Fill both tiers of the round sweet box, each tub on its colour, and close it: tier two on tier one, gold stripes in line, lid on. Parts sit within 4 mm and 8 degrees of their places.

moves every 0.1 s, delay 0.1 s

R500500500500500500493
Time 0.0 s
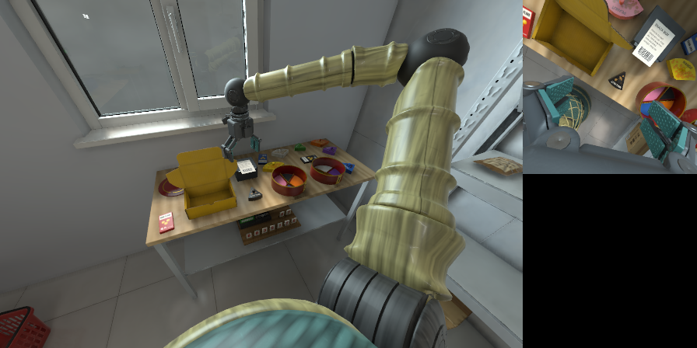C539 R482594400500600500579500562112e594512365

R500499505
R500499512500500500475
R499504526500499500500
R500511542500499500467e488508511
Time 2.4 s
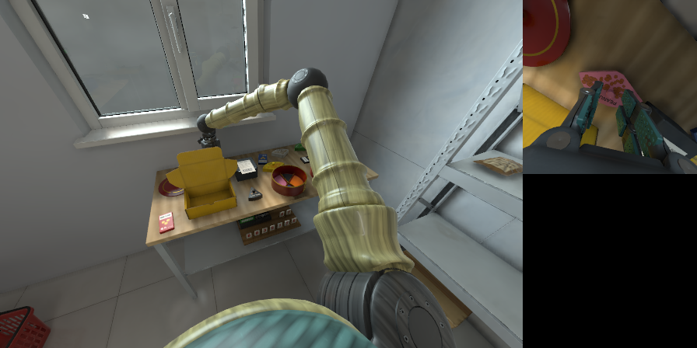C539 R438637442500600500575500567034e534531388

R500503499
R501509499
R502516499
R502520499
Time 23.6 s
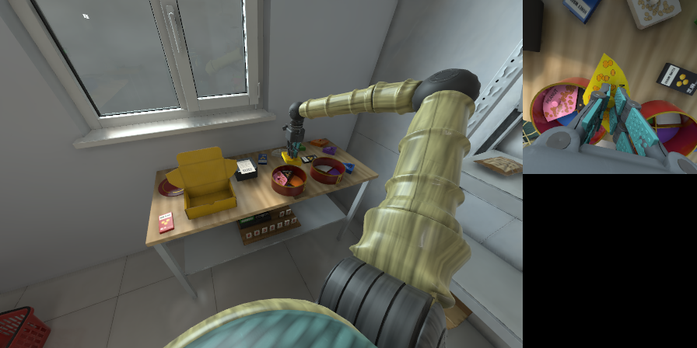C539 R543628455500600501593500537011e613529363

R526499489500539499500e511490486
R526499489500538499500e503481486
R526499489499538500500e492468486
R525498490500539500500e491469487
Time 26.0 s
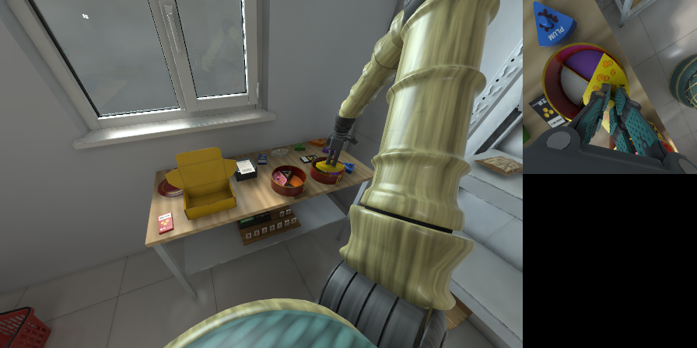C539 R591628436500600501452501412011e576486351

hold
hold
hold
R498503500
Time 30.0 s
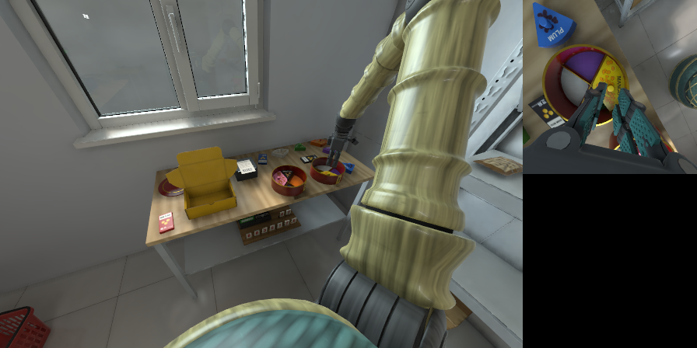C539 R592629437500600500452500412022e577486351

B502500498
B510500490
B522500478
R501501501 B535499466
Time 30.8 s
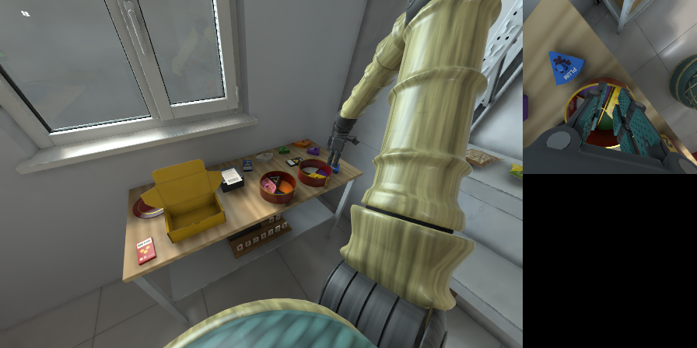C538 R593628437500600501452501412022e577486351

B565496437
B563496438
B559497444
B552498451
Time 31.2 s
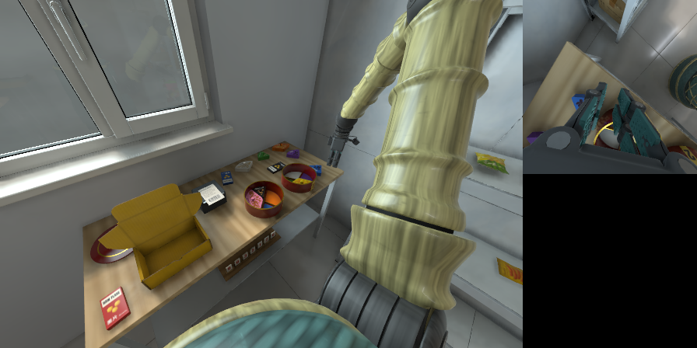C539 R593628436500600500452500412022e578486351

B544498458
B533499468
R500499499 B520499481
R498498499
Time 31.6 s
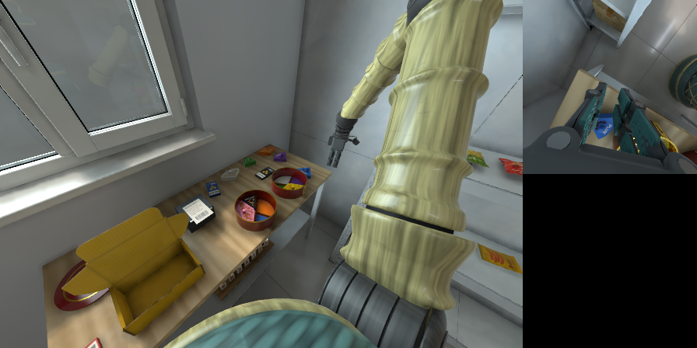C539 R593629436500600500452500412022e578486351

R497498498
hold
R498498499
hold
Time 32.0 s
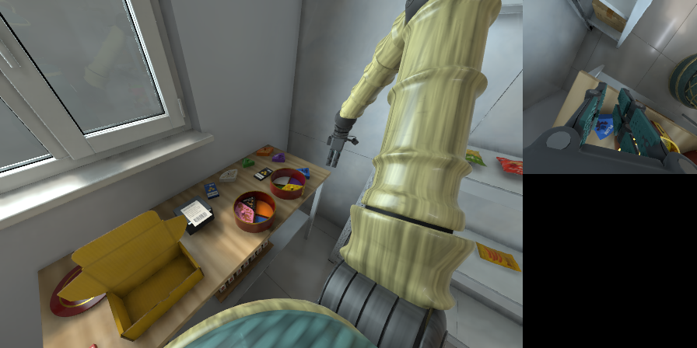C539 R592628436500600500452501412022e577486351

hold
hold
hold
hold
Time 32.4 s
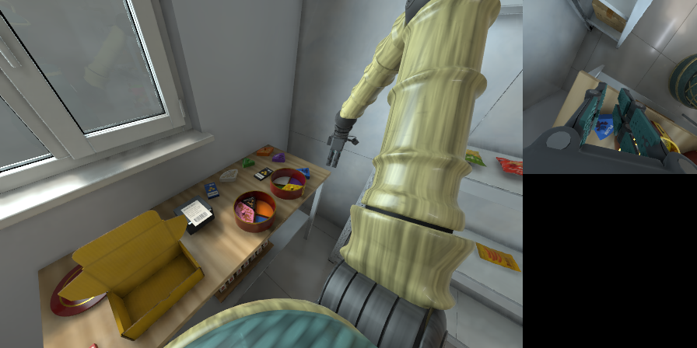C539 R592629437500600500452500412022e577486351

hold
R493499504500498500500
R486501511500494500500
R476503520500490500500
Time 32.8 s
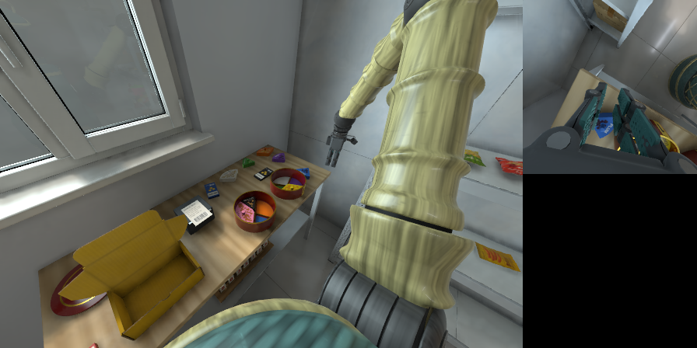C538 R591628438500600500454500411022e577487352

R468503526500487500503e491512515
R459503532500484500500e489516519
R454504536500482500504e487519522
R452504538500481500500e485521524
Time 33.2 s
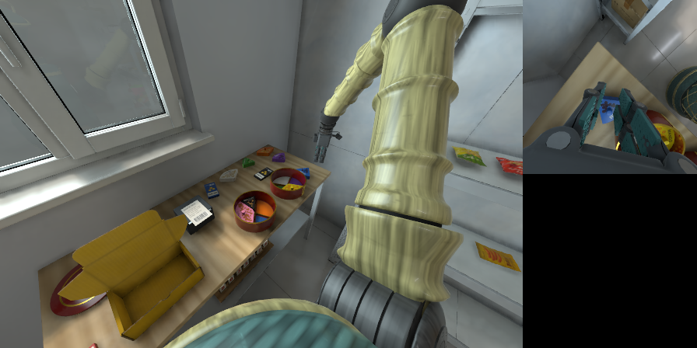C538 R576630450500600500474500403026e573491359

R452504538501481500500e484522524
R452504538501481501500e483524524
R451504539501481501503e481527524
R451504539501481500500e480529524
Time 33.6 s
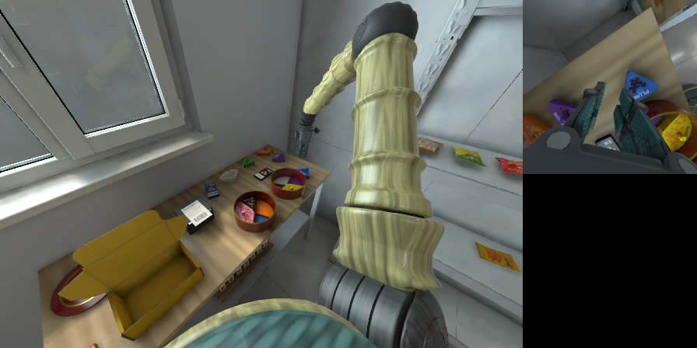C539 R558632465500600500498500400026e565501369

R451504539501481500500
R452503539501481501500
R452504539500481501503
R451504539500481500500
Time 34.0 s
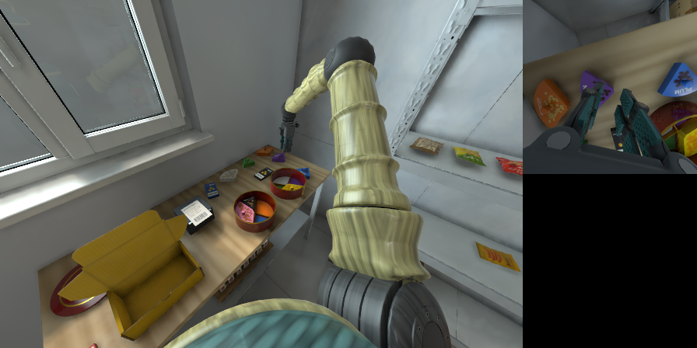C539 R535634484500600500530500405031e555515379

R451505538501481500500
R454504536501482501500
R459503533501483501500
R469503525501487501500
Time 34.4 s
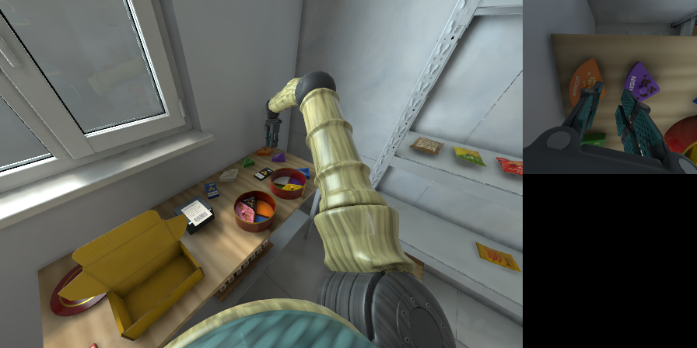C539 R515636500500600499554499416032e540533389

R479502516501492500503
R490499507501496500503
R497498502501499500503
R500499500501500500503
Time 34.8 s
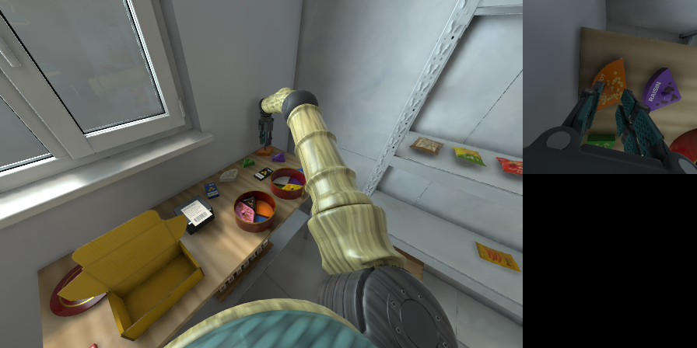C539 R507637506500600499563499422032e531546392

R500499500501500500503
R500499500501500500503
R500499499
hold
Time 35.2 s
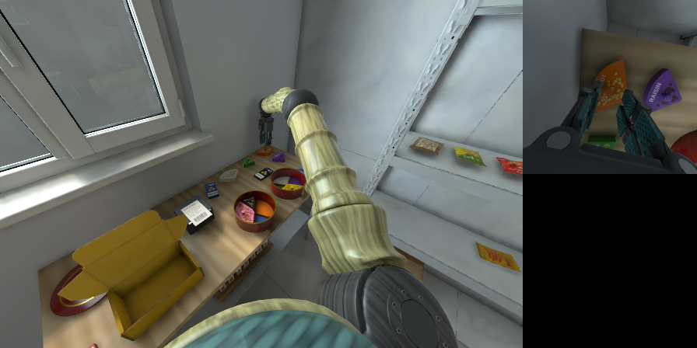C539 R508637506500600500563500422035e531546392

hold
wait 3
R501500500
R501500501
hold
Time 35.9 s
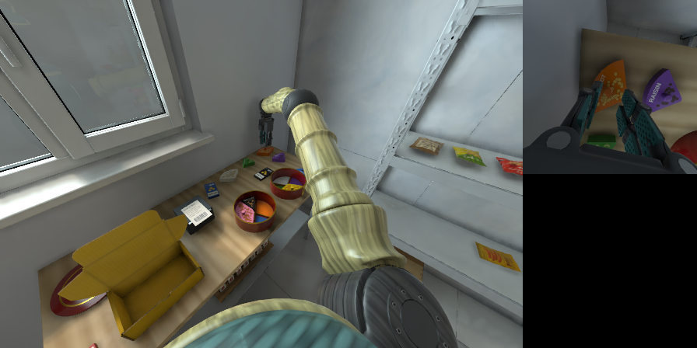C539 R508637506500600500563500422035e531546392

hold
hold
R499504500
R499511501500500501500
R498518502
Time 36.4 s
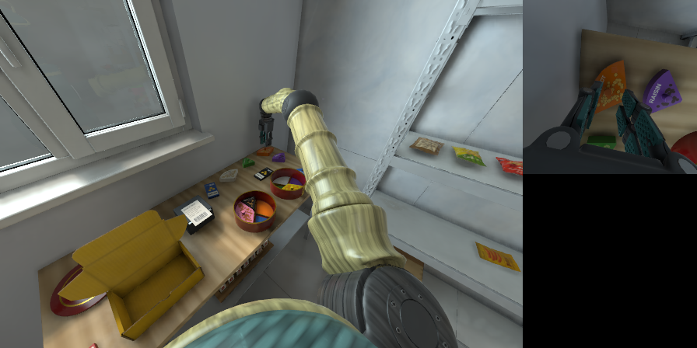C539 R508637507500600500563500422035e531547393

R498520502
R498518500
R499511499
R500505499
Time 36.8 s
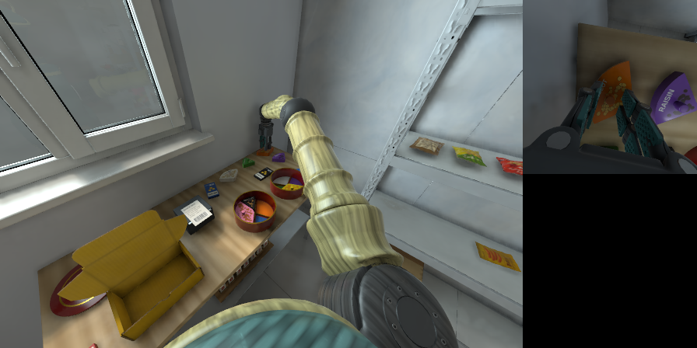C539 R507646507500600500563500422035e530553394

hold
hold
R500498499500500500465
R500499499
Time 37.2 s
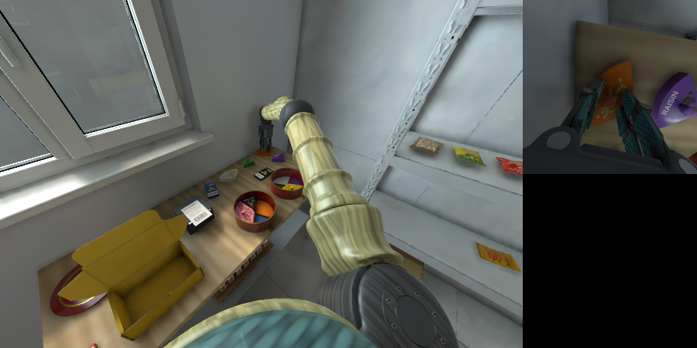C539 R507647507499600500563500422035e530554394

hold
hold
hold
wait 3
R500489500
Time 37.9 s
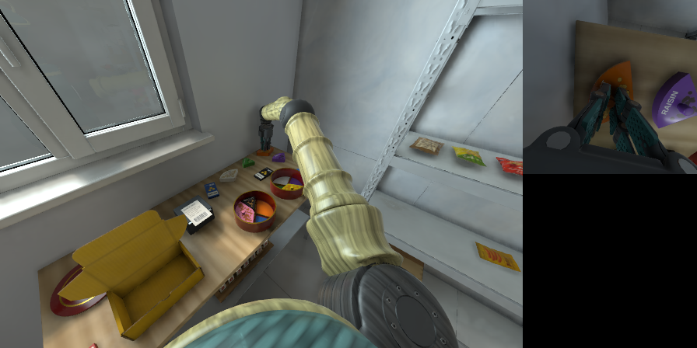C539 R507647507499600500563500422011e530554394

R500478499e504488499
R499463493500502500500e508471494
R499456484500505500500e511455489
R498465471500509500500e513444484
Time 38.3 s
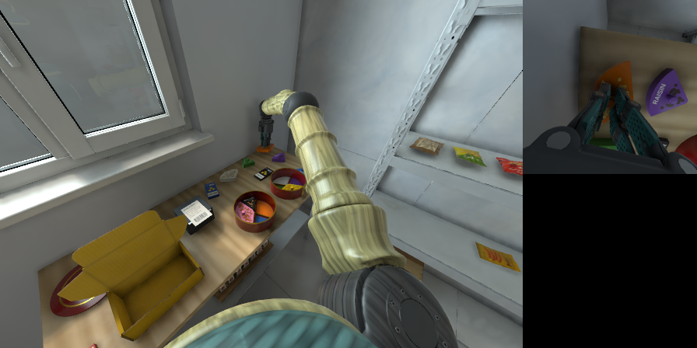C539 R507640506499600500562501422011e532548392

R498482459499513499500e512444481
R499492452499516499500
R499495445499519500500
R498496439499521500500
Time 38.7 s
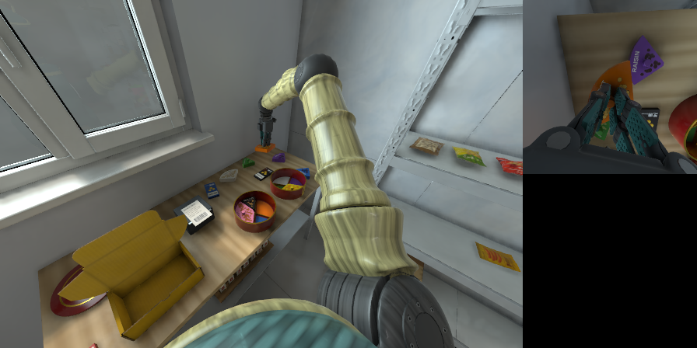C539 R507630491500600501547501412011e537523384

R497496436499521500500
R497497436499521500500e496454469
R498497437499521500500e492458468
R498497437499522499500e488461468
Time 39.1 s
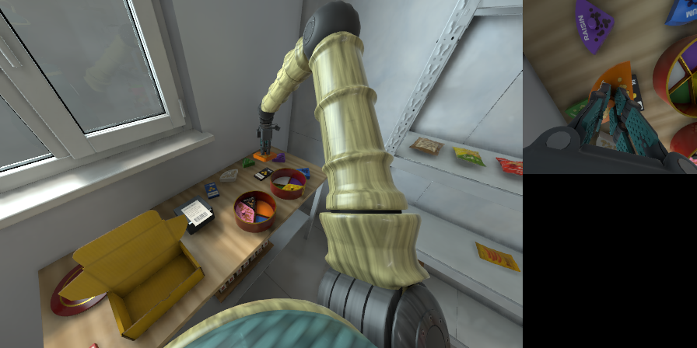C539 R506629461499600501514501401011e538501371

R497497437499522499500e484464467
R497497437499521500500
R498498437499521500500
R498498438499521500500
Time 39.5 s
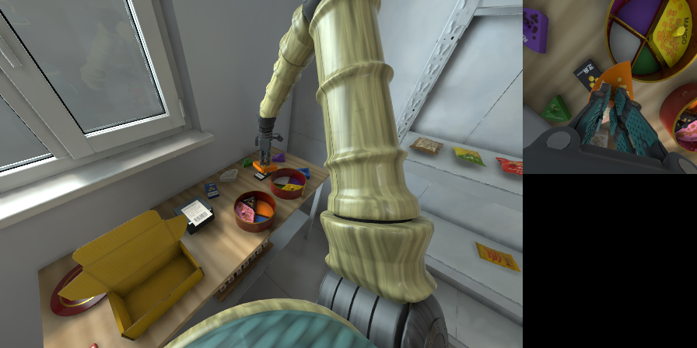C539 R505628434499600501483501402011e532484357

R498498438498522499500
R497498437498522499500e480477465
R497498437499521500500e482478465
R498499439500521500500e482480465
